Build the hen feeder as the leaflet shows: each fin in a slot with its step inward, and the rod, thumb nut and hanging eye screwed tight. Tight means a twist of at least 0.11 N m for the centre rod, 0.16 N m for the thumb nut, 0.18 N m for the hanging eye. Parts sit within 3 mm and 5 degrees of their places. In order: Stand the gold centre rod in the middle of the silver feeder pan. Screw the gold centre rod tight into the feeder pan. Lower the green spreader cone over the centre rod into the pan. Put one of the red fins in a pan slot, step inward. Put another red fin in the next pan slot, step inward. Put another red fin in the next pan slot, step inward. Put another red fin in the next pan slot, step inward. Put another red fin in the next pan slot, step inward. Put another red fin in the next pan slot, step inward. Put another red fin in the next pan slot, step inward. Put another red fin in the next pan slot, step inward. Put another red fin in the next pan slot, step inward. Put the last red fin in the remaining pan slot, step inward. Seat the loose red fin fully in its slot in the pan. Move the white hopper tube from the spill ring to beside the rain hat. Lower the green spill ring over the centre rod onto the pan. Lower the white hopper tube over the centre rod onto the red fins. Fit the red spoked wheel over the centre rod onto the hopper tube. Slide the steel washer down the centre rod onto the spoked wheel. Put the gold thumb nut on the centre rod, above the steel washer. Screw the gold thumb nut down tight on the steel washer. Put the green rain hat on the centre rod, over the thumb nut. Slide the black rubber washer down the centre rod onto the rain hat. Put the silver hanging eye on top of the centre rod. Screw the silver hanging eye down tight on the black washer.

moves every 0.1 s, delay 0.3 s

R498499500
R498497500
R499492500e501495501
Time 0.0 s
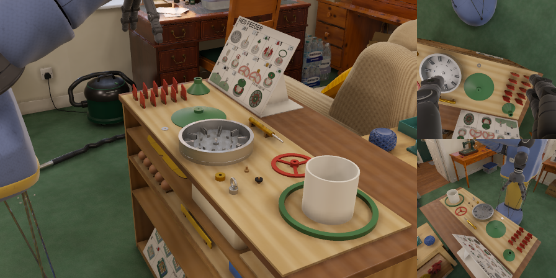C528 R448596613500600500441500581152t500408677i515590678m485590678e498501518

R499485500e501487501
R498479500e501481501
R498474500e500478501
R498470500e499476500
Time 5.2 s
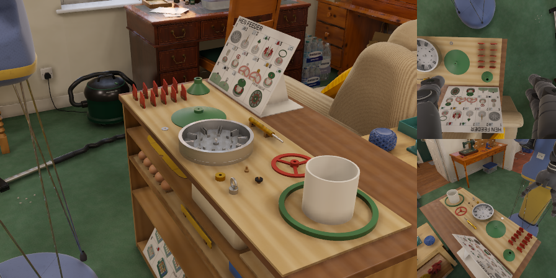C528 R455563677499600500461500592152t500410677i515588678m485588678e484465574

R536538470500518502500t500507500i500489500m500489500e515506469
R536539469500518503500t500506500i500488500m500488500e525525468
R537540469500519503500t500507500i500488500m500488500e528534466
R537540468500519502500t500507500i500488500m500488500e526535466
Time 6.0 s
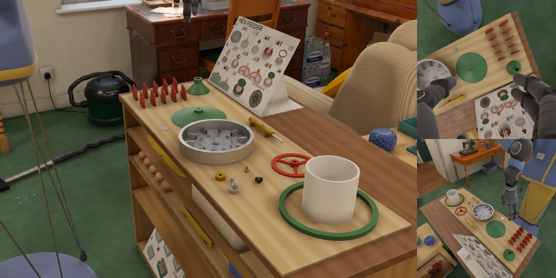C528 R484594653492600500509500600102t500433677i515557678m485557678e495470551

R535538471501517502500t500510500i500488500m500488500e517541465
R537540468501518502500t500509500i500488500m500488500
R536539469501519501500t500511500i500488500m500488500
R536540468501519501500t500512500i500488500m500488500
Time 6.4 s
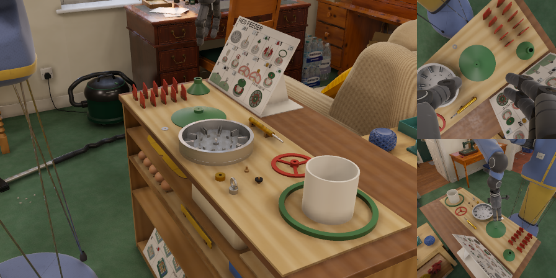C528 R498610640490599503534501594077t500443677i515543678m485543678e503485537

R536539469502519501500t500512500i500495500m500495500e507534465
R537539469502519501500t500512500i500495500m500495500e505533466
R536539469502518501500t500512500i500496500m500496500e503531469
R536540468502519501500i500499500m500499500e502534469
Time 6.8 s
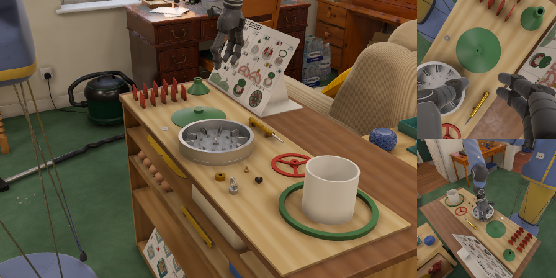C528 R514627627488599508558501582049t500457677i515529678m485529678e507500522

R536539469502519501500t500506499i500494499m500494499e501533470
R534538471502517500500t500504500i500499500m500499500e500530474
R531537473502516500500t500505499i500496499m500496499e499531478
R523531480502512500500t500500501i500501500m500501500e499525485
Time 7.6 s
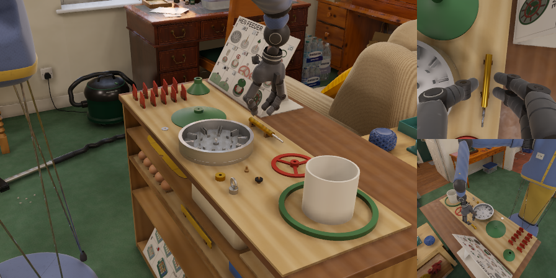C528 R542660603490598518589501546027t500473677i515523677m485523677e508524500

hold
hold
hold
R498498501
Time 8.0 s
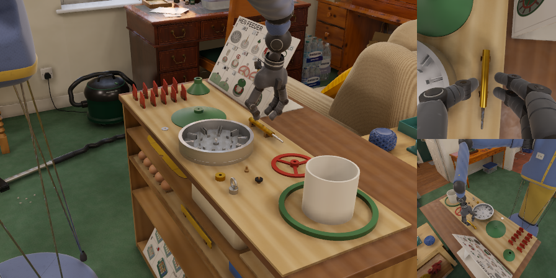C528 R543662602491598519590500544028t500474676i515524678m485524678e508527499

R497497502
hold
R498497501
hold
hold
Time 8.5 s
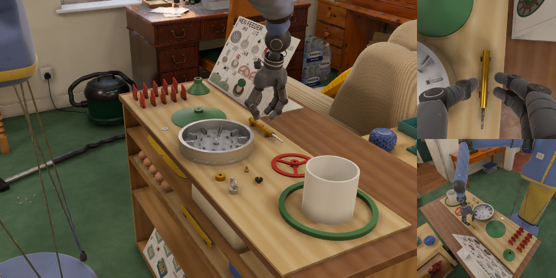C528 R543662602491598519590500544028t500474676i515524678m485524678e508527499

R499506499
R499512497
R499517497
R500516498
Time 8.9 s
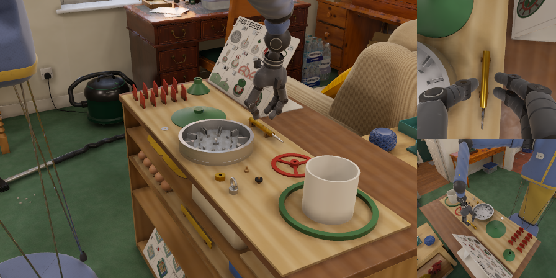C528 R543662602491598519590500544028t500474676i515524678m485524678e508527499

R499516499e501510506
R499512500
R498506500
R498502500
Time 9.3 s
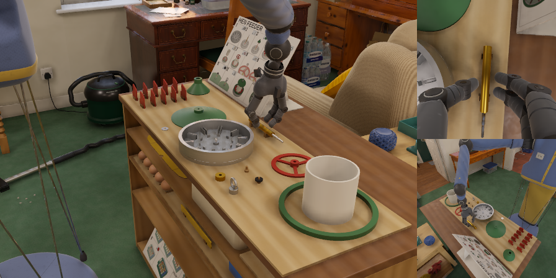C528 R543670601491598519590500544028t500474676i515524678m485524678e508531499

hold
hold
Rt500504500i500497500m500497500
Rt500505500i500496500m500496500
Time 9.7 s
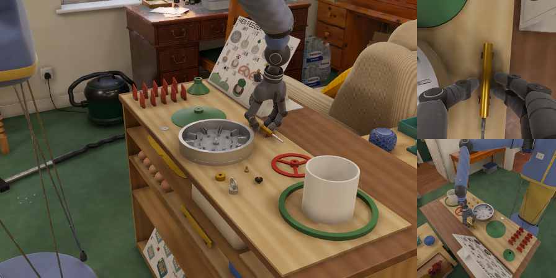C528 R543673601491598519590500544028t500474676i515524678m485524678e509532500

hold
Rt500505500i500496500m500496500
Rt500505500i500496500m500496500
Rt500499500i500496500m500496500
Rt500499500i500496501m500496501
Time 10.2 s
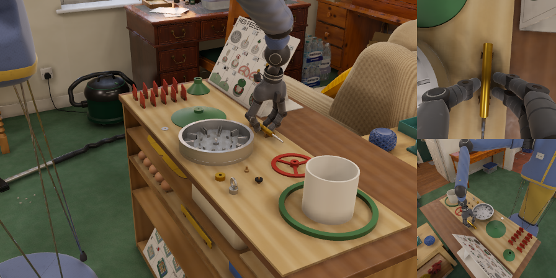C528 R543673601491598519590500544020t500478676i515521678m485521678e509533500

Rt500502499i500501500m500501500
Rt500511496i500496498m500496498
Rt500518493i500490495m500490495
R499496500t500522491i500485494m500485494
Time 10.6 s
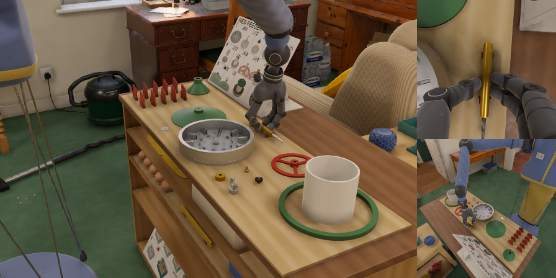C528 R543673601491598519590500544016t500478677i515517678m485517678e509533500

R500487501
R499477501499498499500m500485494
R496471499496492498500i500485494
R492469496493484496500e502472516
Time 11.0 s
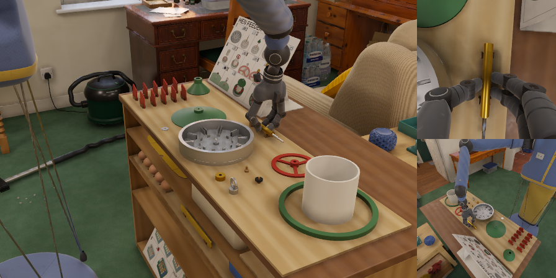C528 R542673601491598519590500544012t500482676i515517677m485517677e509533500

R487471495490474492500e502465524
R484475494488467489500e501463528
R482479491487463487500
R482481490489462485500e499480510
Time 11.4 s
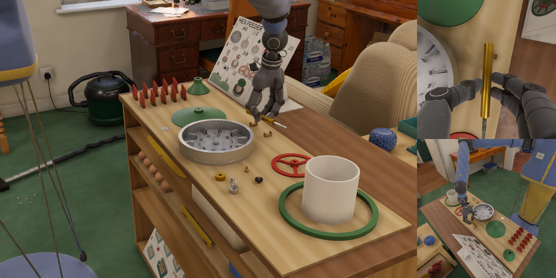C528 R541661600493599511582499558012t500483676i515517677m485517677e509525502

R481483489491461483500e499499491
R481486488493462483500e499506483
R481488488496462482500e497499477
R482489489499462482500e494494468
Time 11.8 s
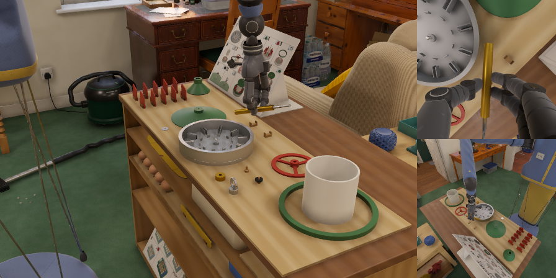C528 R535654595512599496541498591012t500483676i515517677m485517677e509511508

R482492489501464483500e491499454
R483493489503467484500e488507444
R485494489505471486500e484513435
R487496490506474489500e479518429
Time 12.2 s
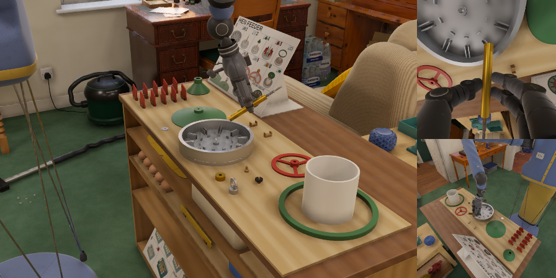C528 R528649591537593506486500599012t500483676i515517677m485517677e507510498

R489496491507476490500e474522426
R490496492508476491500e471524428
R491495492509476492500
R491495491509476493500
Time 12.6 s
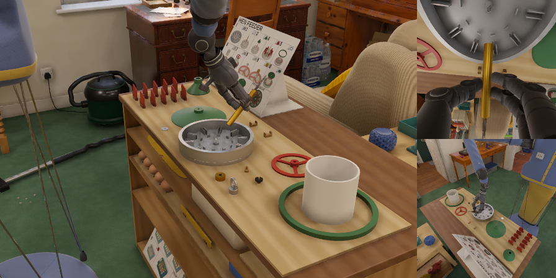C528 R523648587546584528447500585012t500483676i515517677m485517677e501513475

R491495491510476493500
R490496490513472493500e461521443
R489496489516467493500
R490495488517466494500
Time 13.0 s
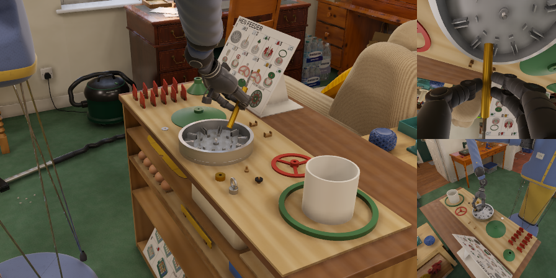C528 R519647584542575551422500563012t500483676i515517677m485517677e489522448

R490496488517467496500
R491496490517469498500e482527482
R491497491516469500500e492530493
R491498489516467501500
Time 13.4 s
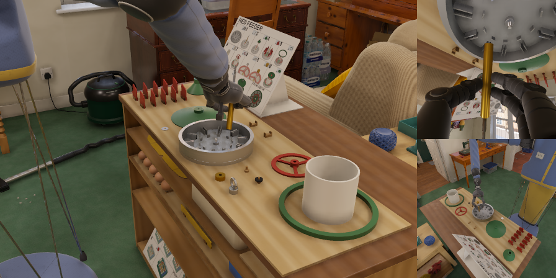C528 R514646581518559579402500522012t500483676i515517677m485517677e475529430

R491498488516467503500
R491498492515469505500
R492500494513471506500
R493502495510476505500
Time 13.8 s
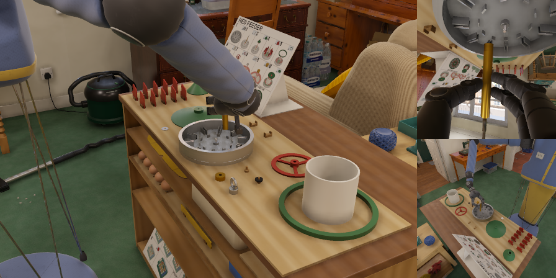C528 R510645577480540589402500478012t500483676i515517677m485517677e473538427

R494506497507483504500
R495512498504491503500
R497513499
hold
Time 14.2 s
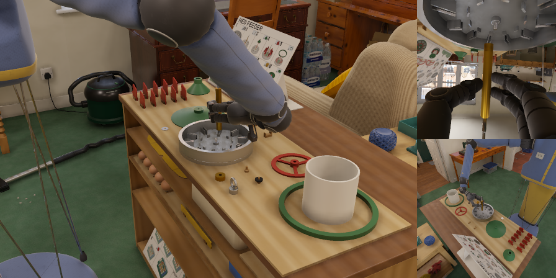C528 R506645574446523581417500445012t500483676i515517677m485517677e483542441

Rt500518492m500484493
R499498501
hold
R499499500499500499500
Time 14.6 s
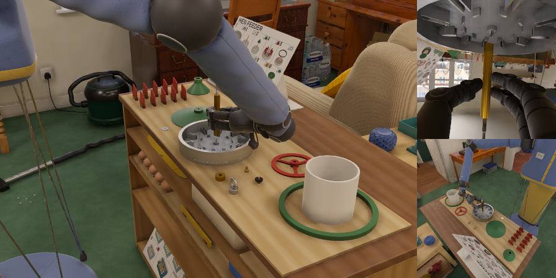C528 R505650573442520579420500441012t500483676i515517677m485517677e487546446

R498500498498500499500
R498501498498500499500
R498502499498500499500
R498502500
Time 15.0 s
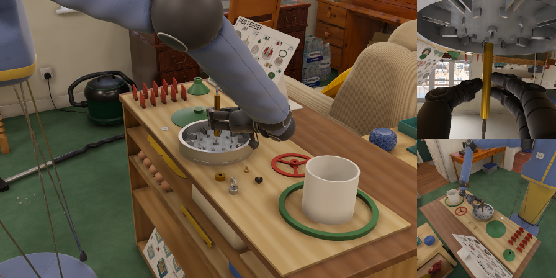C528 R505650574442521579420500441012t500483676i515517677m485517677e487545447

R498502500
R499503500
R499503500
R499504500
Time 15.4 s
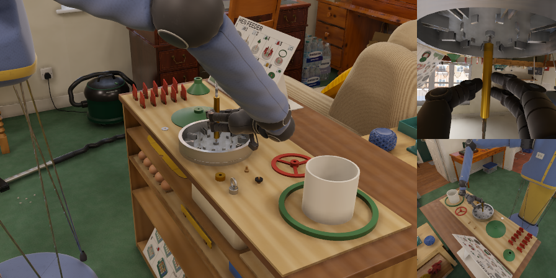C528 R505652573442524578420499441012t500483676i515517677m485517677e487544447

R499498500
hold
hold
R498498501
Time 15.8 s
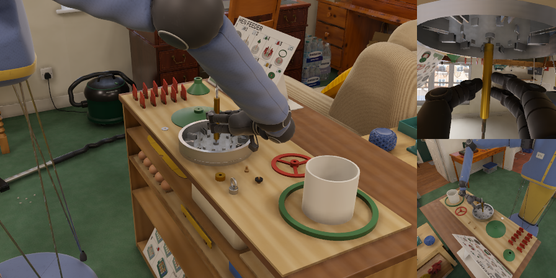C528 R505652573442523578420500440012t500483676i515517677m485517677e487545448

hold
hold
R499499500
R499502500
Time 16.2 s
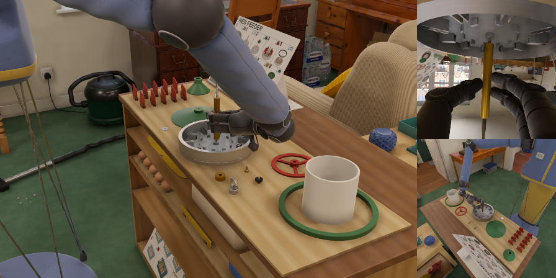C528 R505652573442524578420499441012t500483676i515517677m485517677e487545447

R498504501i500484493
R499498500
R499498500
hold
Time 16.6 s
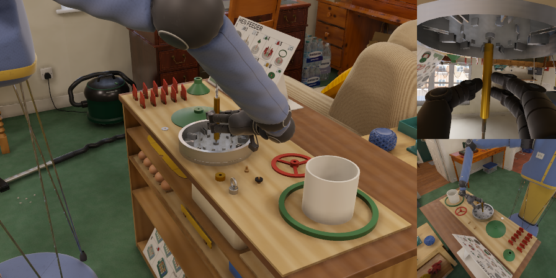C528 R505652573442523578420500440012t500483676i515517677m485517677e487545447

hold
hold
hold
hold
R498497501
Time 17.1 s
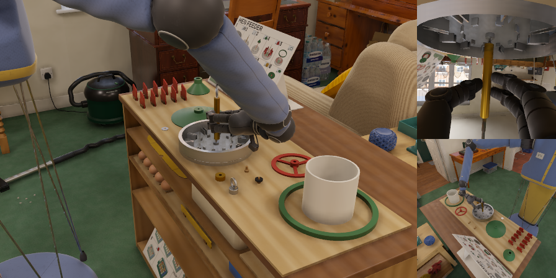C528 R505652573442524578420499441012t500483676i515517677m485517677e487545447

R498495501501500499500
R498497501
R498500501
R498503501
R499503500
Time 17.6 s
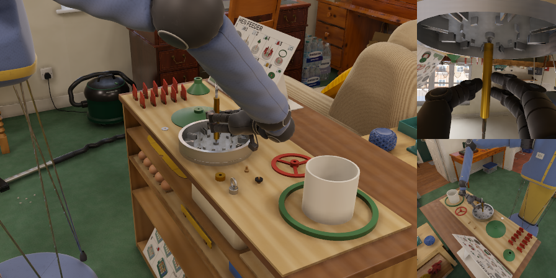C528 R505652573442524578420500441012t500483676i515517677m485517677e487545447

R499504500
R499503500
R500502500
R499498500
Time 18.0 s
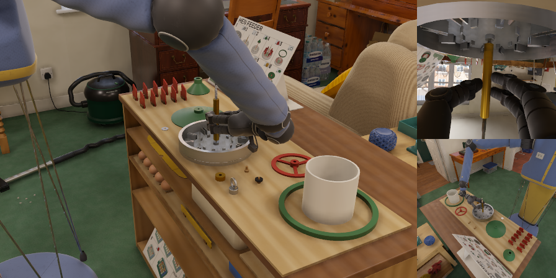C528 R505653573442523578420500440012t500483676i515517677m485517677e487546447

R499498500500500500500
hold
hold
hold
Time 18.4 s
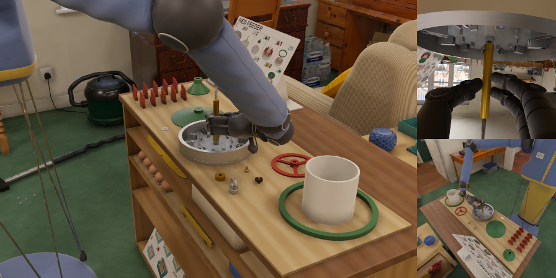C528 R505654573442523578420500440012t500482676i515516677m485516677e487546448

hold
Rt500510497i500491497m500491497
R500499500t500501500i500499500m500499500
Rt500499500i500501500m500501500
R499498501499500499500t500498500i500502500m500502500
R499496501496500496500t500497499i500503499m500503499e501491500
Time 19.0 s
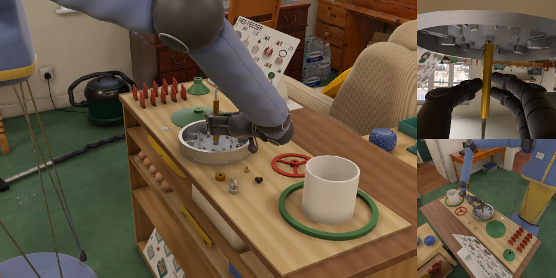C528 R505654573442523578420500440013t500482676i515517677m485517677e487546448

R499493502491500493500t500497499i500503499m500503499e500481497
R498488503484499488500i500503500e500473495
R496485504479498484500i500501500e499469495
R496483504475497481500t500498501i500501501m500501501e502470499
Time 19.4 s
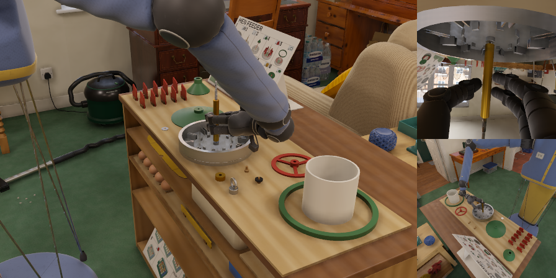C528 R505654573443528577420501441019t500479676i515520677m485520677e487544448

R496483504471495478500i500501501m500501501e506474508
R496481504470493476500t500498501m500501501e513470519
R496481505470491475500i500501500m500501500
R496483505472488475500
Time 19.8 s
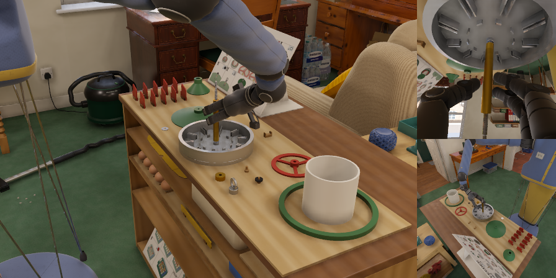C528 R504650574450556566420501440022t500477676i515522677m485522677e487533445

R495485505474485475500
R496487504481479478500
R496490504486471482500e518467552
R497494502491466486500e513475544
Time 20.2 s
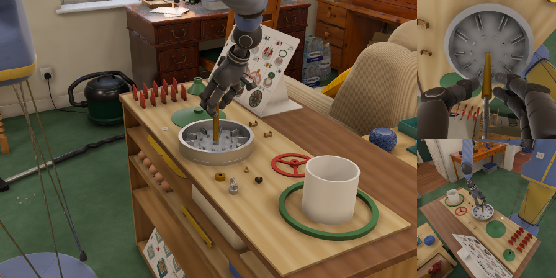C528 R504644575473593527430501429025t500476677i515523678m485523678e493519456

R497495502494464489500e509482532
R497496501497464493500e505487522
R496497501498464495500
R498497501500463496500e501505503
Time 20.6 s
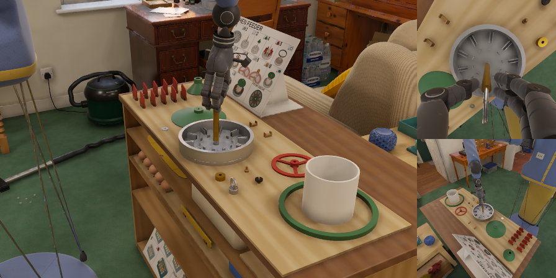C528 R504640575492600504466501406025t500475677i515523678m485523678e500506475

R498497501500463497500e501510497
R498499500500463498500
R498499501500464498500
R498499501500464499500
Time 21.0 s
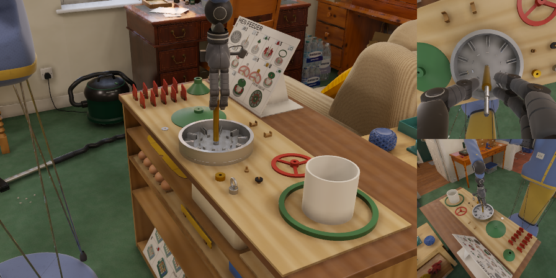C528 R503640575498600500519500402025t500475677i515523678m485523678e501503481

R498498501500465500500e500509495
R499498501500469500500
R499499500500476500500
R499498500500486500500
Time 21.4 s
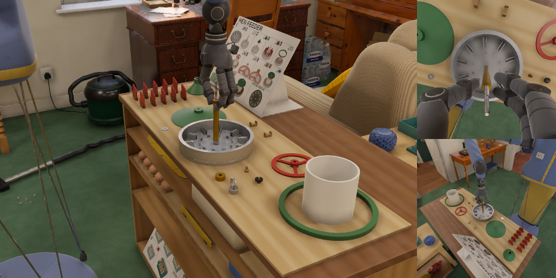C528 R503640575500600499566500425025t500475677i515523678m485523678e502503481

R499498500500495500500
hold
R499499501
hold
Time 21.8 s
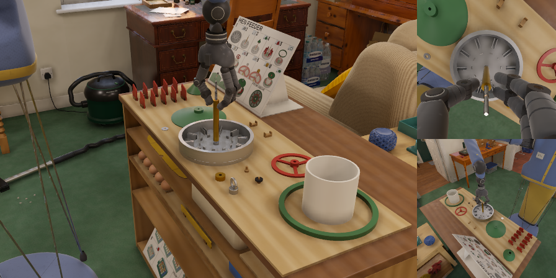C528 R503640575500600500585500448025t500475677i515523678m485523678e502505480

hold
Rt500505500i500496500m500496500
R498499500500501500500
Rt500505500i500496500m500496500
R498499501500502499500t500505500i500496500m500496500
Rt500501500i500496500m500496500
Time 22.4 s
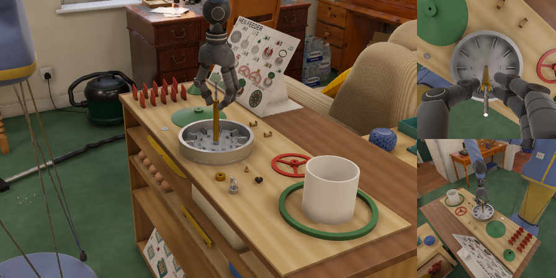C528 R503640575500600500585500447022t500478677i515522678m485522678e502505480

R498499501500502500500i500496500m500496500
R499499500500502500500i500496500m500496500
R499499500499503500500i500496500m500496500
R499499500499506500500i500495500m500496500
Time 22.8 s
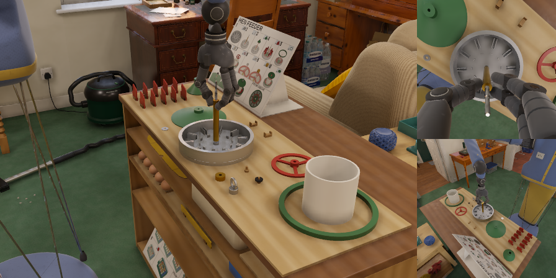C528 R503640575500600500584500446014t500481677i515518678m485518678e502505480

R498499501500513500500i500495500m500496500
R498499501500527499500i500495500m500496500
R499499500500540499500i500499500m500499500
R499499501500547500500t500507497i500497498m500497498
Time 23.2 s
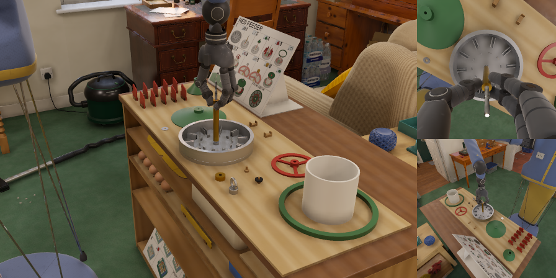C528 R503640575500600499579500439009t500480677i515512678m485512678e502505481

R498499501500548500500t500514494i500493496m500491495e500509495
R498498501500549500500t500520491i500488494m500486493
R498498500500548499500e500507496
R498498500500549499500i500488495m500488495
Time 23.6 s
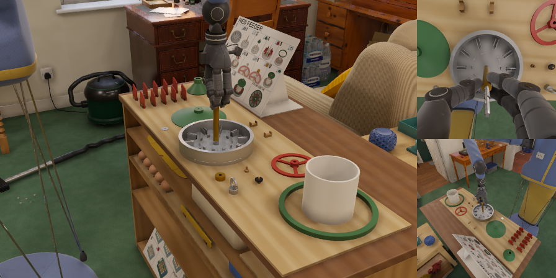C528 R503640575500600499533499405006t500482676i515509677m485511678e502509479

R498498500500549500500e499507494
R498498500501548500500
R498497500500548500500
R498498500500548500500e500506498
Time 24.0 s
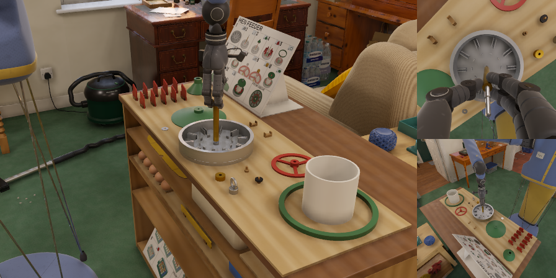C528 R503640576500600499463499407003t500483676i515508677m485509676e502512478

R498498501500549500500
R497498501500549500500
R497498501500548500500e499508495
R498498501500548499500
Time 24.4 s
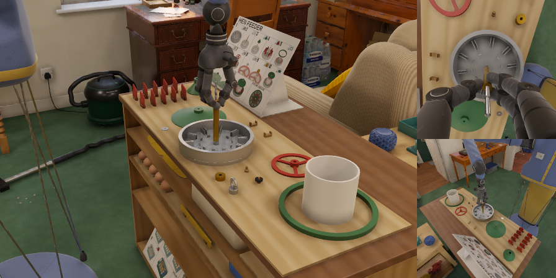C528 R503640575500600499412499453003t500483676i515508677m485509677e502515477

R497498501500548499500
R497498501500548500500e500505498
R498498502500549500500
R498498502500549500500
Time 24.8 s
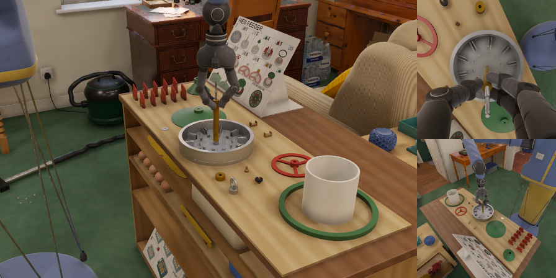C528 R503640575500600499402500522003t500483676i515508677m485509677e502517476

R498498502501548500500e498508494
R498498502501548500500
R498497502500549500500
R498498502500549500500e500505500
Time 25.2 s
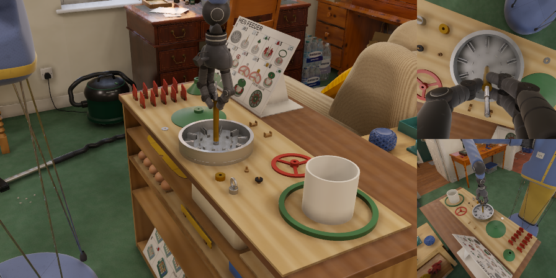C528 R503640575500600499440500580003t500483676i515508677m485509677e502520475

R498498502500548499500
R499498502500548499500
R499498502500548500500e499508497
R499498502501548500500
